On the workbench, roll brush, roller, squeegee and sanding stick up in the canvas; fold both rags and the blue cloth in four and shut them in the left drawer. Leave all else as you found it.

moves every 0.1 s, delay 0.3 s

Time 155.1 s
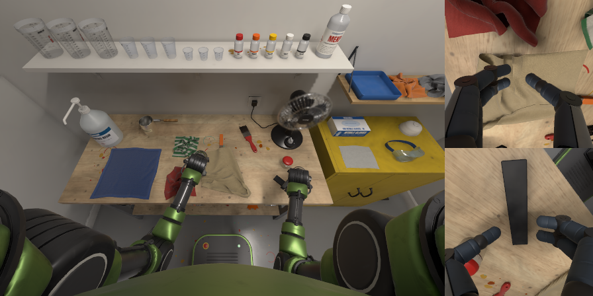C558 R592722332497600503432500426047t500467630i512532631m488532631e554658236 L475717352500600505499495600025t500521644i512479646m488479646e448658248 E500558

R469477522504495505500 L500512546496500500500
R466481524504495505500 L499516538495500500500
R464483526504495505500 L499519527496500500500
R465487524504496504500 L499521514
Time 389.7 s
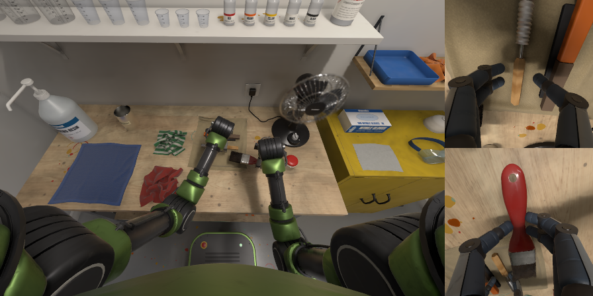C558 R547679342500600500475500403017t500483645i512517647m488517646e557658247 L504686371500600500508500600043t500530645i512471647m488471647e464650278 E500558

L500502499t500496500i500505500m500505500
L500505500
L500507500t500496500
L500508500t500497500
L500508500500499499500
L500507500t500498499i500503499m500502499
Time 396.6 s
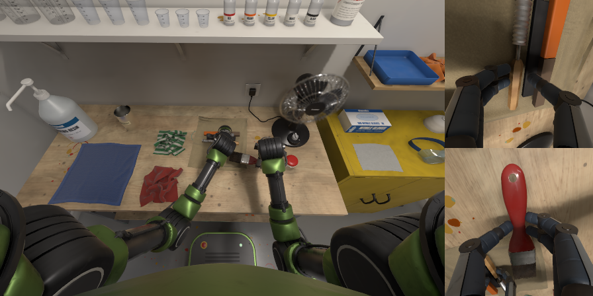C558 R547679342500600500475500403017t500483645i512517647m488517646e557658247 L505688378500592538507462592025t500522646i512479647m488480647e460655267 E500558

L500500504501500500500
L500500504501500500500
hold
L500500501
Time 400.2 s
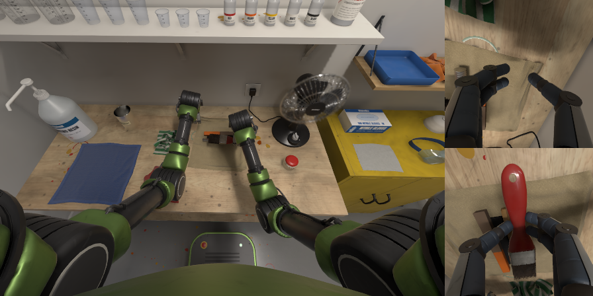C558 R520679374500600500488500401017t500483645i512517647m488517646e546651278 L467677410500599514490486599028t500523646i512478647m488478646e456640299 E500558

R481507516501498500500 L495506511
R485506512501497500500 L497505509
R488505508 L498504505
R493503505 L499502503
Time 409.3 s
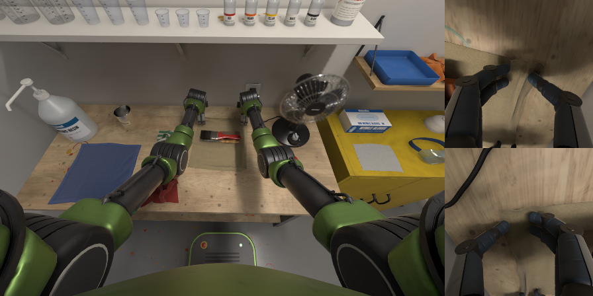C558 R533692417500600500495500400028t500477645i512522647m488522647e546627314 L472692418500600500496500600028t500523645i512478647m488478646e459624316 E500558

Ri500501499
Rm500501500
Rt500503500i500496500m500497500 Lt500497500i500504500m500503500
R500501498t500504500 Lt500496500i500505500m500504500
Rm500496500 Lt500496500i500505500
Rt500504500i500496500m500496500 Lt500496500i500505500m500504500
Rt500504500i500495500m500496500 Lt500496500i500505500m500504500
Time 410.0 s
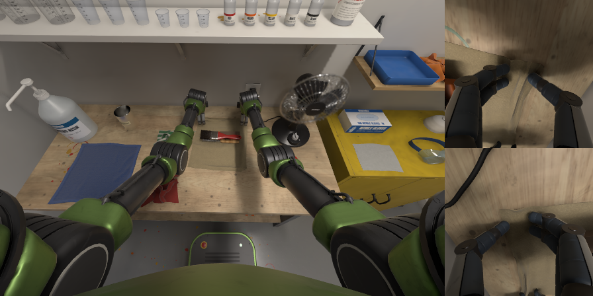C558 R533692417500600500495500400027t500477645i512522646m488522646e546626314 L472692418500600500496500600027t500522645i512479647m488478646e459624316 E500558

Rt500504500m500496500 Lt500496500i500505500m500504500
Rt500504500i500495500m500496500 Lt500496500i500505500m500504500
Rt500504500i500495500m500496500 Lt500496501i500505500m500504501
Rt500504500m500496500 Lt500496501i500505500m500504501
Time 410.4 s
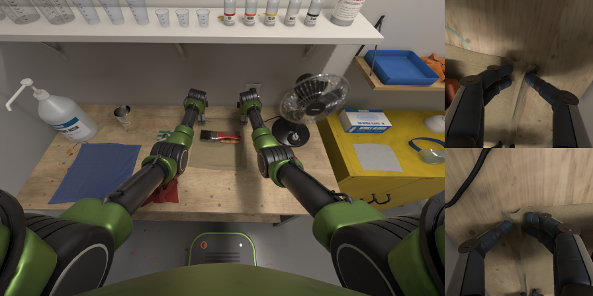C558 R533692417500600500494500400018t500482645i512517646m488517646e546626314 L472692418500600500496500600017t500517645i512484647m488483646e459624316 E500558

Rt500504500i500495500m500496500 Lt500496500i500506500m500505500
Rt500504500i500495500m500496500 Lt500495500i500506500m500506500
Rt500504500i500495500m500496500 Lt500495500i500506500m500506500
Rt500504500i500495500m500496500 Lt500495500i500506500m500506500
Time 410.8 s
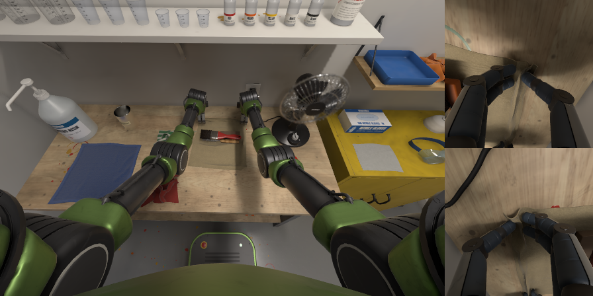C558 R533692417500600500494500400008t500487645i512513646m488513646e546626314 L472692418500600500496500600007t500512646i512488647m488487647e459624316 E500558

Rt500504500i500499500m500496500 Lt500495500i500507499m500506499
Rt500505500m500495500 Lt500494500i500505499m500507499
Rt500501499m500495500 Lt500492496i500508496m500507497
Rt500500499m500495500 Lt500480488i500519491m500517491
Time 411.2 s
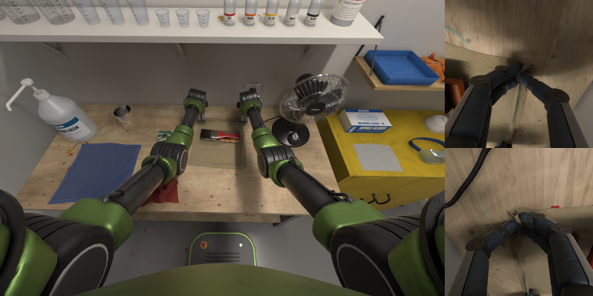C558 R533692417500600500494500400002t500490646i512510647m488508646e546626314 L472692418500600500496500600000t500507646i512493648m488493647e459624316 E500558

Rt500502499 Lt500469479i500528485m500526485
Rt500514494i500489495m500491495 Lt500467477i500530483m500527484
Rt500526486i500480490m500483489
Rt500532479i500473486m500476485
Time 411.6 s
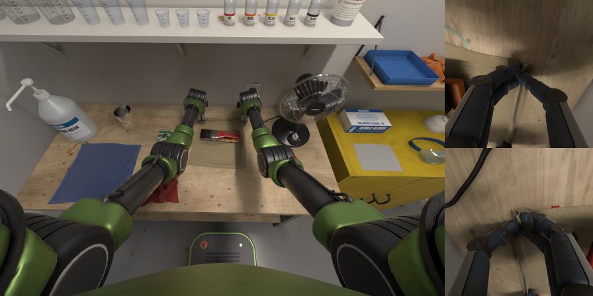C558 R533692417499600500495500400001t500490646i512511647m488505647e546626314 L472691419500600500496500600000t500506646i512493648m488495647e459624316 E500558

Ri500478488
hold
R501501499
L499502498500499500500
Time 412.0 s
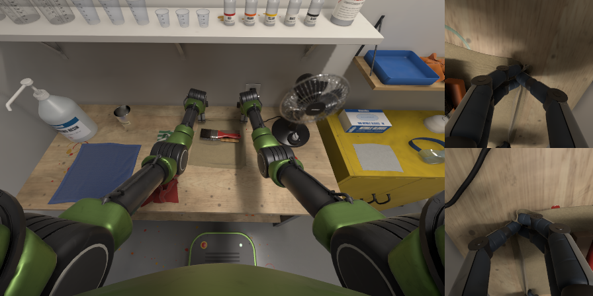C558 R533692417499600500495500400000t500494644i512506645m488504646e546626314 L472692418500600500496500600000t500505645i512495647m488496647e459624316 E500558

hold
R501502498
L499503498
R501502498500500499500
Rm500476486
hold
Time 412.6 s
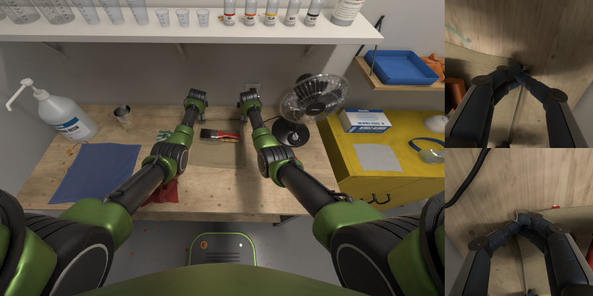C558 R533692417499600500495500400000t500494644i512506645m488504646e546626314 L472692418500600500495500600000t500505645i512495647m488496647e459624316 E500558

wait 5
R501499498500501499500 L499500497
R501495496 L499497496500501499500
R501492495 L499494495
R500489495 L499490495
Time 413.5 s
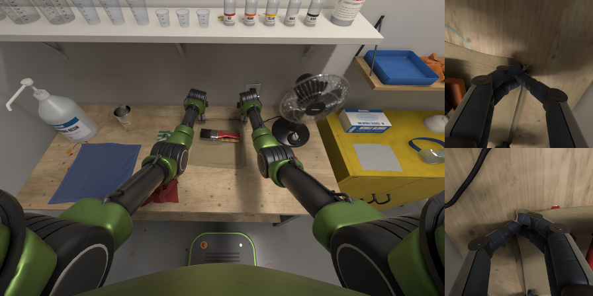C558 R533692417500600500495500400000t500494644i512506645m488504646e546626314 L472692418500600500495500600000t500505645i512495647m488496647e459624316 E500558

R500488495 L499489494
R500489494 L499489495
R501492496 L500492496
hold
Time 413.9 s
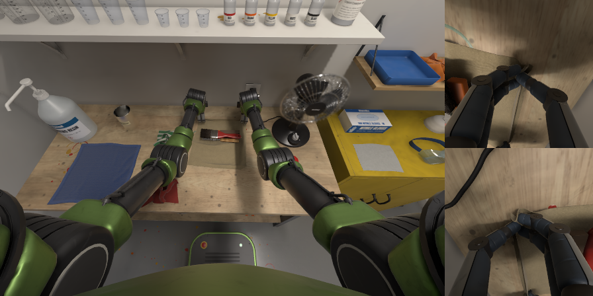C558 R533690415500600500494500400000t500494644i512506645m488504646e546628312 L472690417501600500495500600000t500505645i512495647m488496647e459626313 E500558

L500499498
R500499499
hold
hold
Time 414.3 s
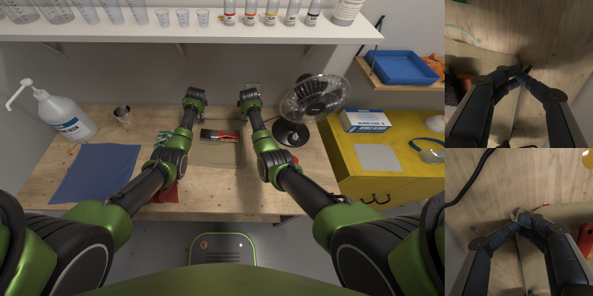C558 R533687415501600500494500400000t500494644i512506645m488504646e546629311 L472687416501600500496500600000t500505645i512495647m488496647e459628313 E500558

hold
R500496497 L500496497
R500493496501500500500 L500493496501500501500
R500489494502500500500 L500489495502500501500
R500487492503500500500 L500486493503500501500
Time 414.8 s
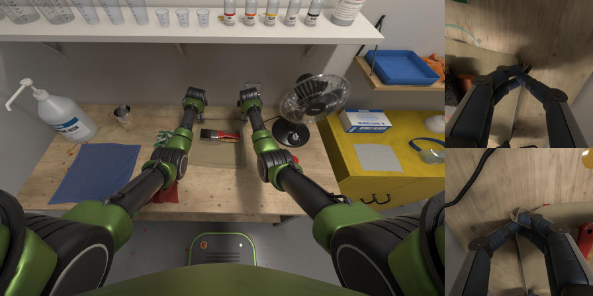C558 R533687415501600500494500400000t500494644i512506645m488504646e546629311 L472688416501600500496500600000t500505645i512495647m488496647e459628312 E500558

R499486490503500500500 L500484491503500500500
R499486489503500500500 L500485489503500500500
R499487488504500500500 L500486489504500500500
R500488488505500500500 L500487488505500500500
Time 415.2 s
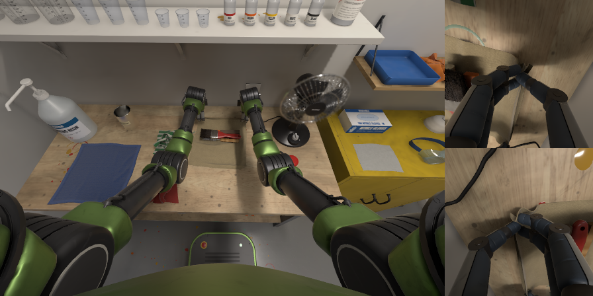C558 R533684413501600503494503400000t500494644i512506645m488504646e546632308 L472684414500600502496498600000t500505645i512495647m488496647e459630310 E500558

R500489487506500500500 L500487487505500500500
R500490486506500500500 L500488486505500500500
R500490486506500500500 L500489485506500500500
R500491485506500500500 L500490485506500500500
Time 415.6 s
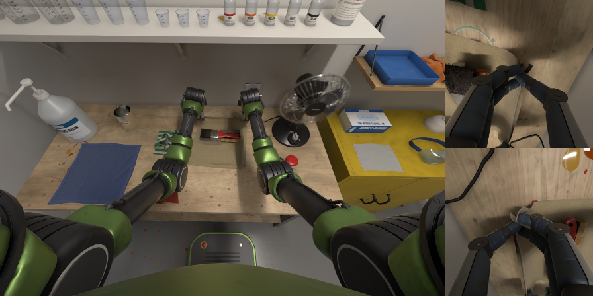C558 R533679409500600508494508401000t500494644i512506645m488504646e547636303 L472679411500600508496492600000t500505645i512495647m488496647e458635305 E500558

R500493485506500500500 L500492484506500500500
R500494484506500500500 L500493483506500500500
R500494484506500500500 L500494483507500500500
R500495483507500500500 L499494482507500500500
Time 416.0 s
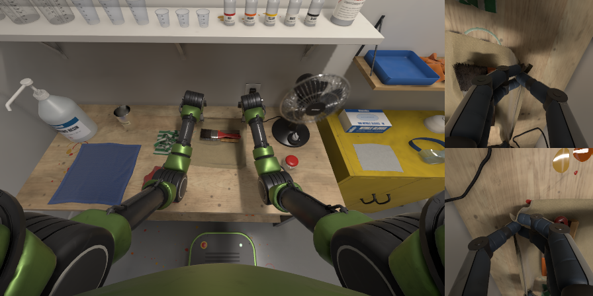C558 R532676405500599515494515401000t500494644i512506645m488504646e547642297 L472676407500599515496485599000t500505645i512495647m488496647e457640298 E500558

R500496482507500500500 L499495482507500500500
R500497482507500500500 L500497482507500500500
R500498482507500500500 L500499482508500500500
R500501482508500500500 L500501483508500500500
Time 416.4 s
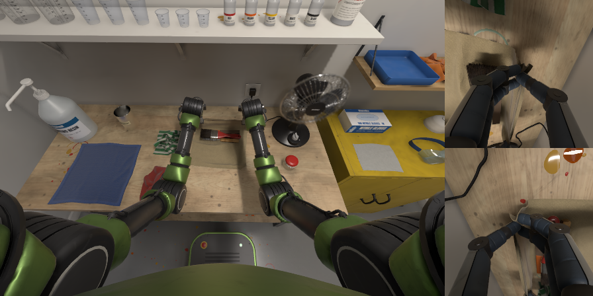C558 R532674400500597523494523403000t500494644i512506645m488504646e548646289 L472673401500597523496477597000t500505645i512495647m488496647e457646290 E500558

R500503482508500500500 L500503483508500500500
R500505483508500500500 L500504484507500500500
R500506484507500500500 L499505485507500500500
R500508484507500500500 L500506486508500500500
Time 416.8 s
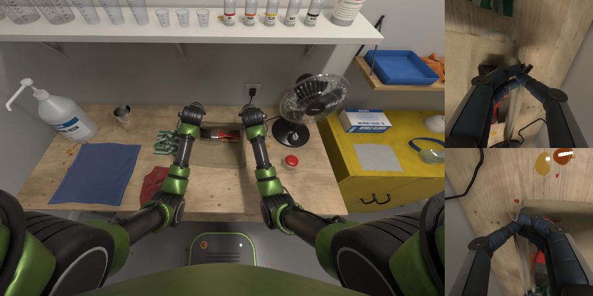C558 R532674394500595532494532405000t500495644i512506645m488504646e549651280 L472673396500595532496468595000t500505645i512495647m488496647e455650281 E500558

R500509484507500500500 L499507486508500500500
R500509484508500500500 L500507486508500500500
R500508486507500500500 L500506487507500500500
R500507488506500500500 L500506489506500500500
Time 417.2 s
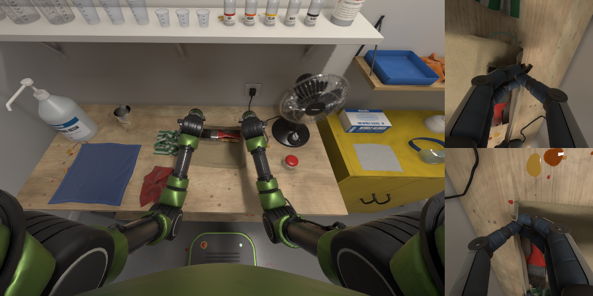C558 R532677389500592540494540409000t500495644i512506645m488504646e551654270 L472675391500591540496460591000t500505645i512495647m488496647e454654272 E500558

R500506492505500500500 L500505492505500500500
R500506494 L500504495
R500503497502500499500 L500503497502500500500
hold
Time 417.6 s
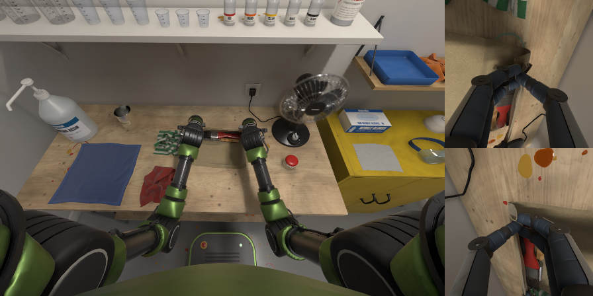C558 R532680385500588548494548412000t500495644i512506645m488504646e553657262 L472678387500588548496452588000t500504645i512495647m488496647e452656264 E500558

R500500498
hold
hold
hold
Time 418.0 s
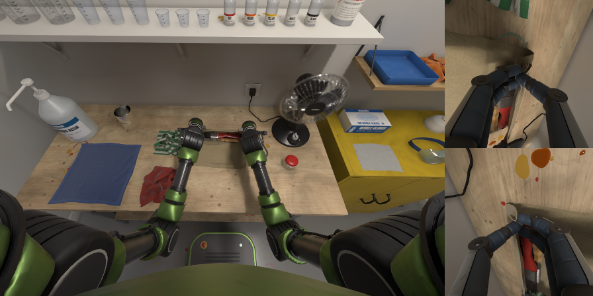C558 R532681384501587550494550413000t500495644i512506645m488504646e554657259 L472679386500587550496450587000t500504645i512495647m488496647e452657261 E500558

R500500498501500500500 L499499498501500500500
R500501497502500501500 L499500496
R500502496503500501500 L499501494502500500500
R500502495503500500500 L500502492503500500500
R500502494503500500500 L500502491503500500500
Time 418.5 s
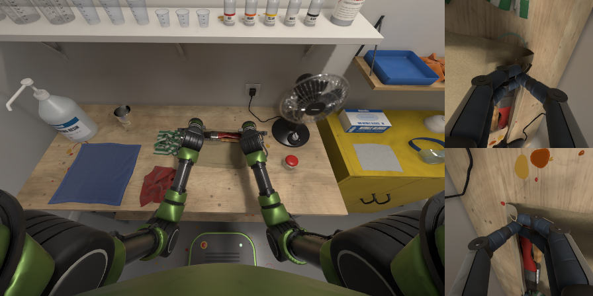C558 R532681384501587550494550414000t500495644i512506645m488504646e554657259 L472679386500586550496450586000t500504645i512495647m488496647e451657261 E500558

R500503494503500500500 L500502492503500499500
R500502494503500500500 L500502493503500500500
R500502495503500500500 L500502493503500500500
L500501494
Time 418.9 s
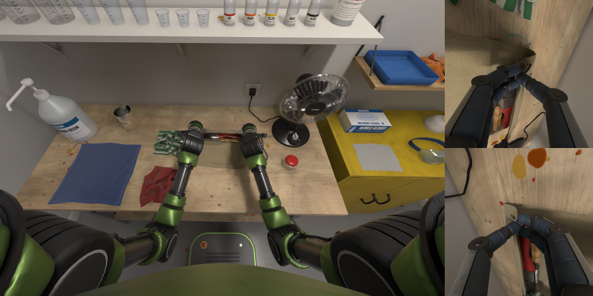C558 R532682382500585553494553415000t500495644i512506645m488504646e554657256 L472679384500585553496447585000t500504645i512495647m488496647e451657258 E500558

R501501497502500500500 L499500496502500500500
hold
hold
L500500499
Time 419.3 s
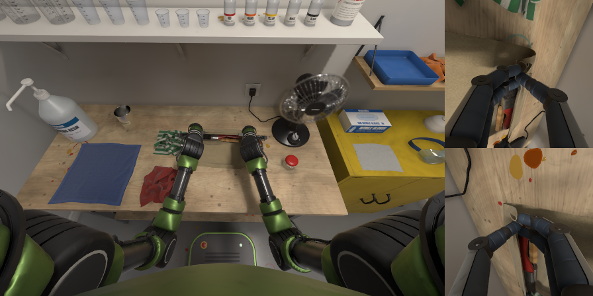C558 R532683381500583556494555417000t500495644i512506645m488504646e555658253 L472680382500583555496445583000t500504645i512495647m488496647e450658255 E500558

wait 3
Rt500528481 Lt500469479i500528484
R500499499t500519488i500487493m500485491 Lt500479486i500518489m500517490
Rt500499498i500502499m500503498 Lt500500496i500499496m500498497
R500498499499500500500t500485501i500514501m500515500 L500498499499499500500t500516500i500486499m500485500
Rt500482502i500515502m500517501 Lt500519502i500484500m500482501
Rt500484502i500513502m500515501 Lt500518502i500485501m500484501
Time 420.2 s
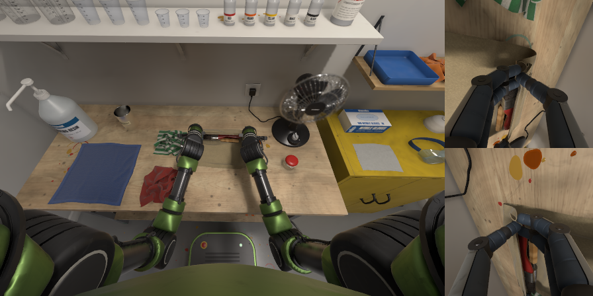C558 R532683381500583556494556417000t500494644i512506645m488504646e555658253 L472680382500583556496444583000t500505645i512495647m488496647e450658254 E500558

R500498499t500494501i500506501m500506501 Lt500507501i500494501m500493500
Ri500502500 L500498499t500501500m500498500
R500497499t500501500 Lm500501500
R500498499499500500500 L500498499499500500500
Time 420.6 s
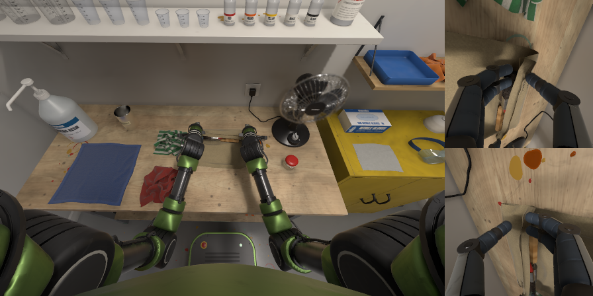C558 R532683381500583555494555417020t500481645i512518646m488518646e555658253 L472680382500583555495445583020t500519645i512482646m488482646e450658254 E500558

R500498499 Lt500499500
hold
R500499499
hold
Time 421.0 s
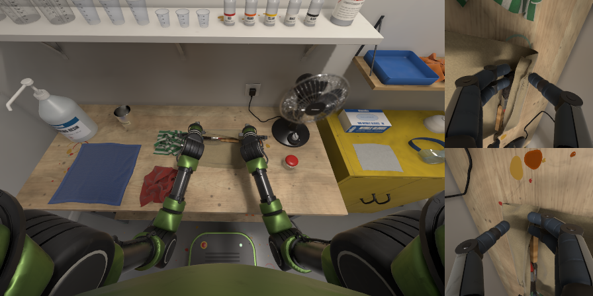C558 R532682381500583555494555417026t500477645i512521646m488521647e555658253 L472680382500583555495445583027t500523645i512479647m488479646e450658255 E500558

hold
R500499499
R500498498499500500500t500496500i500504500m500504500 L501498499498500500500t500509500i500491500m500491500
R500495497497500500500 L502496500496501500500
R499492494494500500500 L503494502492501500500
R498490490492500500500 L504493504488501500500
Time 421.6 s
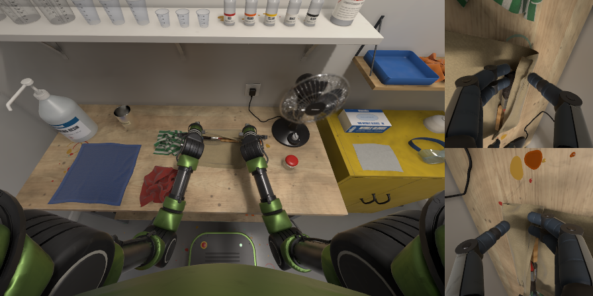C558 R532682381500584555494555416026t500478645i512521646m488521647e555658254 L472680382500584554495446584026t500522645i512479647m488479646e450658255 E500558

R498490485490500500500 L505494505485501500500
R497493482488500500500 L506494506484501500500
R496495479487500500500 L506495506485501500500
R495497477487500500500 L505496507487501500500
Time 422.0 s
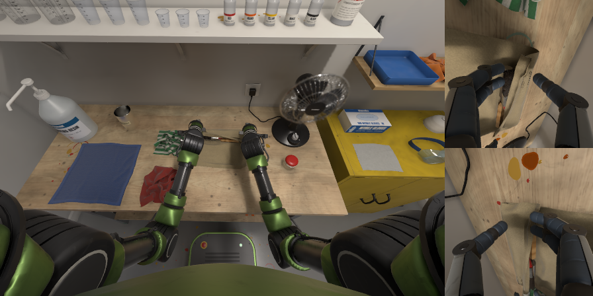C558 R532680379500587550494550413034t500474645i512525646m488525647e555658255 L473678383500588547496453588043t500531645i512470647m488471646e451657260 E500558

R495497475488500500500 L504498507488501500500
R495498474489500500500 L504499508489501500500
R495498474489500500500 L504499508490501500500
R495499474489500500500 L504500508490501500500
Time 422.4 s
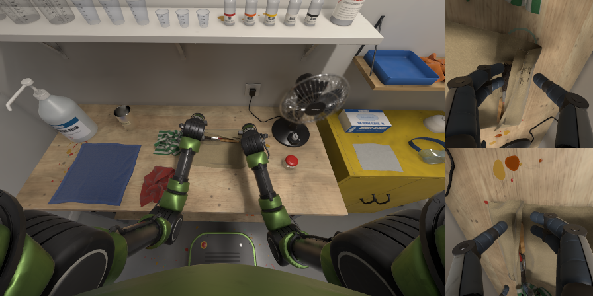C558 R531678372500593536494536407034t500474645i512525646m488525647e554657256 L475677385501595531497470595044t500531645i512470647m488470646e454654271 E500558

R495499474489500500500 L503500507490501501500
R495500474489500500500 L502501506489501500500
R496501474489501500500 L502501504490501500500
R496504475489501500500 L501502501492501500500
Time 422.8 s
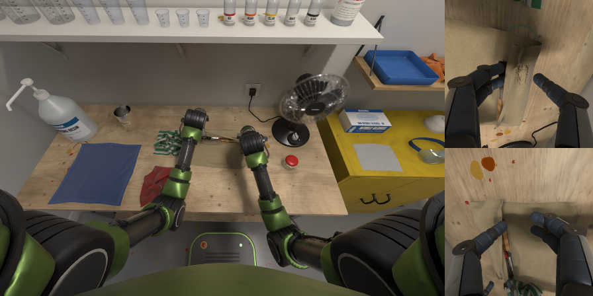C558 R529678363500597524494524403034t500474645i512525646m488525647e554657256 L476677388501598518498482598044t500531645i512470647m488470646e456651280 E500558

R496505476490501500500 L501503499494500500500
R497507479491501500500 L500504498496500500500
R498506483493501500500 L500504499497500500500
R498505487495501500500 L500504499497500500500
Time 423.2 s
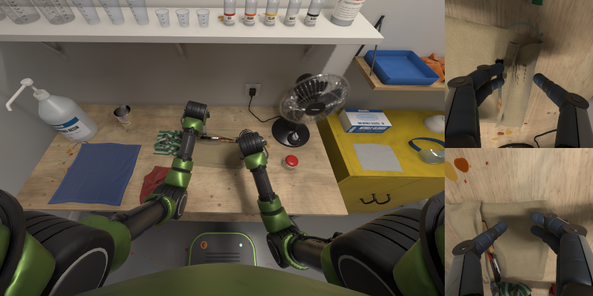C558 R528679354500599511493511401034t500474645i512525646m488525647e554658255 L477678389501600506499494600044t500531645i512470647m488470646e457647287 E500558

R498503491496500500500
R499502495 L500501498
hold
hold
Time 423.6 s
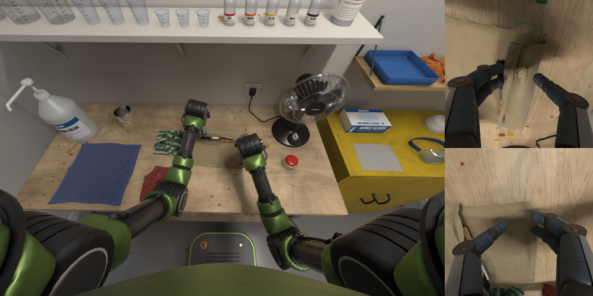C558 R527681348500600502492502400034t500474645i512525646m488525647e554658254 L477680389501600501499499600044t500531645i512470647m488470646e458646289 E500558

hold
L500499496
L500500492
L500500488
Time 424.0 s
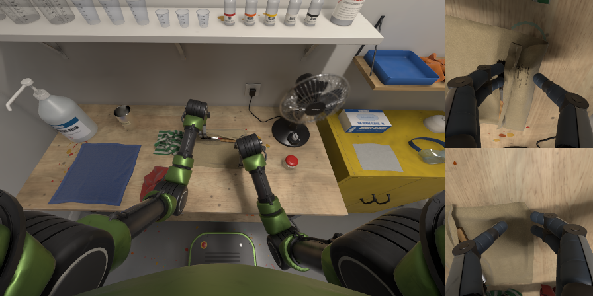C558 R527682346500600499492499400034t500474645i512525646m488525647e554658254 L477680389501600500499500600044t500531645i512470647m488470646e458646289 E500558

L500500484500500501500
L500499483
L500500482
L500500482
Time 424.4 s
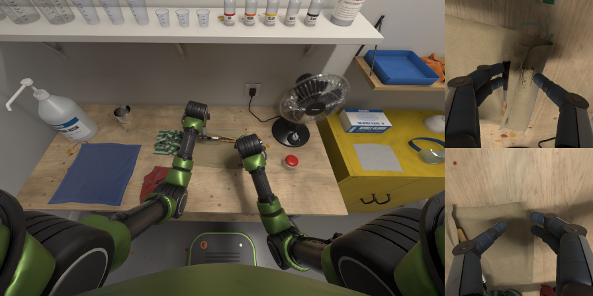C558 R527682346500600499492499400034t500474645i512525646m488525647e554658254 L477680386501600500499500600044t500531645i512470647m488470646e457647288 E500558

L500500482
L499500482
L499501482
L500501482
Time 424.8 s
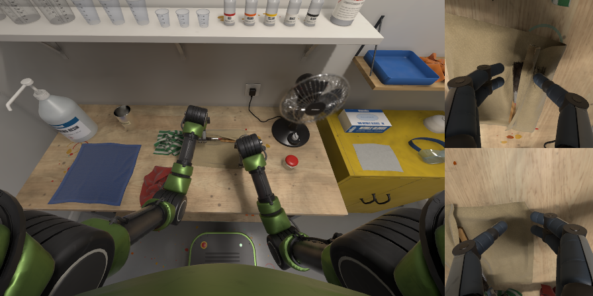C558 R527682347500600499492499400034t500474645i512525646m488525647e554658254 L477681380500600500499500600044t500531645i512470647m488470646e457649283 E500558

L500501482
L500504483
L500506484
L500510485
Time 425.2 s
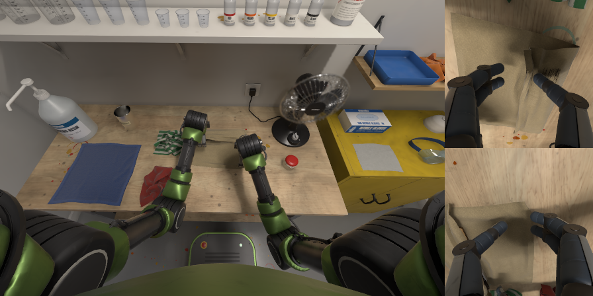C558 R527682347500600499492499400034t500474645i512525646m488525647e554658254 L477681374500600500499500600044t500531645i512470647m488470646e456652278 E500558

L500511487
L500512489
L500511492
L500510494
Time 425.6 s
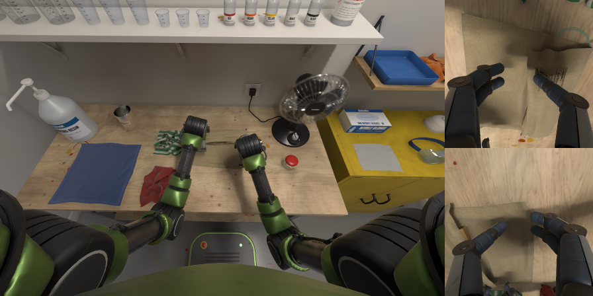C558 R527682347500600499492499400034t500474645i512525646m488525647e554658254 L477684369500600500499500600044t500531645i512470647m488470646e455654273 E500558

L500507496
L500504498
Lt500500501
hold
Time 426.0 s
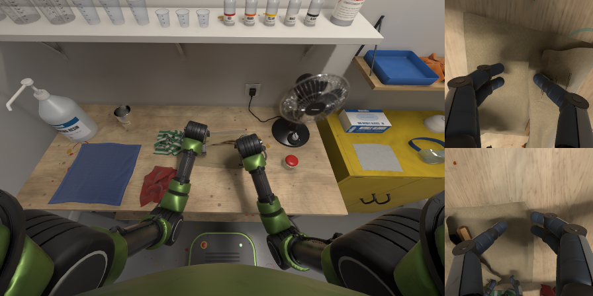C558 R527682347500600499492499400034t500474645i512525646m488525647e554658254 L477688367500600500499500600044t500531645i512470647m488470646e454655269 E500558

hold
hold
Lt500501500
hold
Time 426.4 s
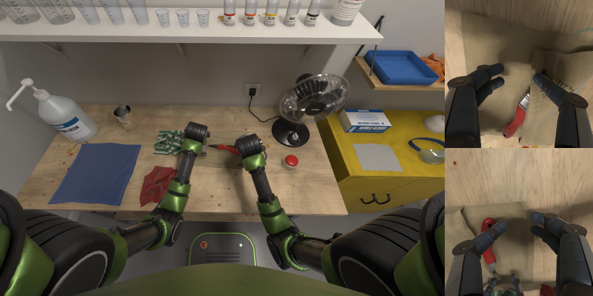C558 R527682347500600499492499400034t500474645i512525646m488525647e554658254 L477688366500600500499500600043t500531646i512470647m488470646e454655269 E500558

hold
L500500500
Lt500501499
hold
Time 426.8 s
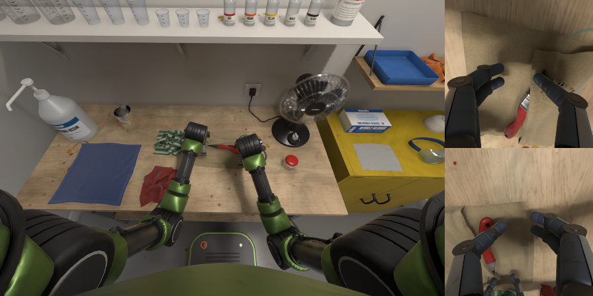C558 R527682347500600499492499400034t500474645i512525646m488525647e554658254 L477688366500600500499500600044t500531646i512470647m488470646e454655269 E500558

hold
hold
R499499503502501500500t500496500i500504500m500505500
R497498507504501501500t500487500i500513500m500513500
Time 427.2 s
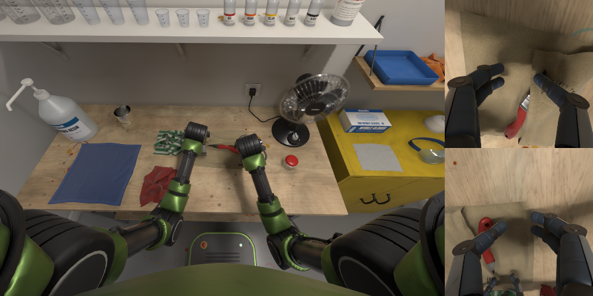C558 R527682347500600499492499400034t500474645i512525646m488525647e554658254 L477688367500600500499500600044t500531645i512470647m488470646e454655269 E500558

R495497513507501501500 Lt500500501
R493497517510501500500
R492498519512502500500
R491499519513502500500
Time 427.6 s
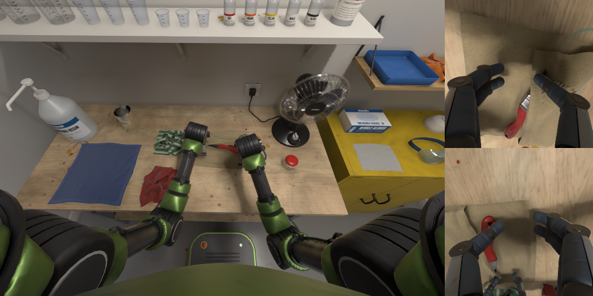C558 R526681348500600502492502400049t500466645i512532646m488533647e554658255 L477688367500600500499500600044t500532645i512470647m488470646e454655269 E500558

R489500518514503501500
R488502517515504501500
R488507515515505502500
R489511513514505502500
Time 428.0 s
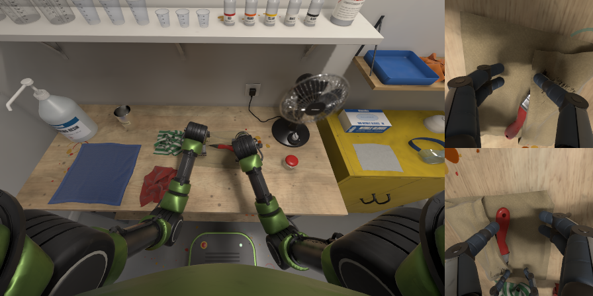C558 R523681356500599516489516402059t500461645i512538646m488538647e553658255 L477688367500600500499500600044t500531646i512470647m488470646e454655269 E500558

R492513511511504501500 Lt500499500
R496512510507503501500
R499510508504501500500
R500507506
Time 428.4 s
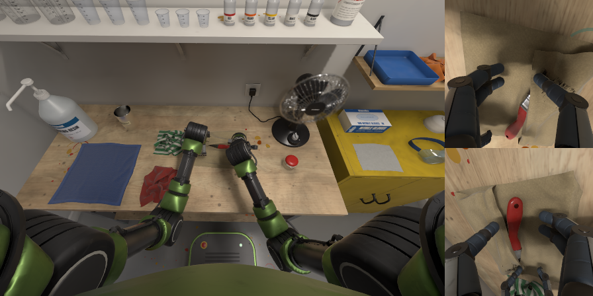C558 R519684362500595533483532407059t500461645i512538646m488538647e554658252 L477688367500600500499500600044t500531646i512470647m488470646e454655269 E500558

R500504503502500500500
hold
hold
R500500499500500500500 Lt500501499
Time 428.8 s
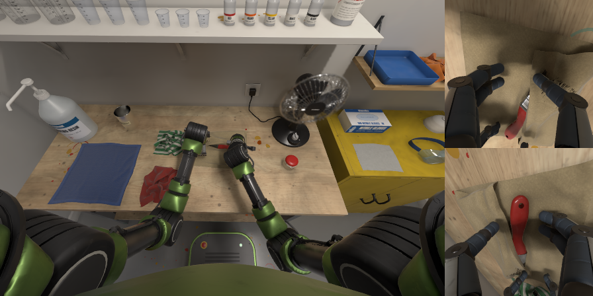C558 R518687365500593537482536409059t500461645i512538646m488538647e554658252 L477688367500600500499500600043t500531646i512470647m488470646e454655269 E500558

hold
hold
R501499501
R501499502500499500500 Lt500500501
